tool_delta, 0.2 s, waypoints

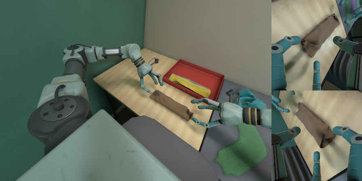R 303 407 212, -58 65 49, 50 76 -42, 83, tips 0 -50 147, 43 25 147, -43 25 146. L 116 406 373, 58 65 -48, 50 -76 -42, 83, tips 0 50 147, 43 -25 147, -43 -25 146. Base. Camera 480, 0 77 64, 100 0 0

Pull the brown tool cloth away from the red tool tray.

R491502501500500500501t500500500i500500500m499500500 L492499500500500500501t500500500i500500500m501500500 B500500500
